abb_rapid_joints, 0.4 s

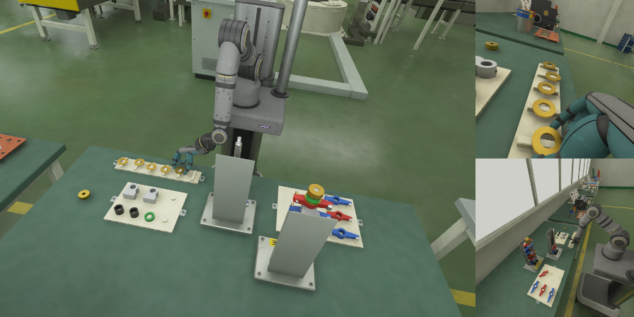R joints 10 45 3 124 81 -45 25, 414 -173 20, 43 -18 -88, -34 -94 2, 23, tips 13 15 104, 13 64 105, 5 36 62. Torso joints 536. Base. Camera 1080 92 721, -75 -6 -66, -17 98 10
MoveAbsJ [10.0,45.3,2.7,124.1,80.8,-45.3,25.5], vmax, fine, tool0;
g_MoveTo 22.7;
Set_thumb [13.1,15.0,104.5];
Set_index [12.8,64.4,105.4];
Set_middle [5.2,36.2,62.2];
Set_torso [536.0];
Set_base [0.0,0.0,0.0];

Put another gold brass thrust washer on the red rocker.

g_MoveTo 5.3;
Set_thumb [13.1,19.2,103.5];
Set_index [12.8,59.6,104.4];
Set_middle [5.2,36.2,60.2];
Set_base [0.0,0.1,0.0];
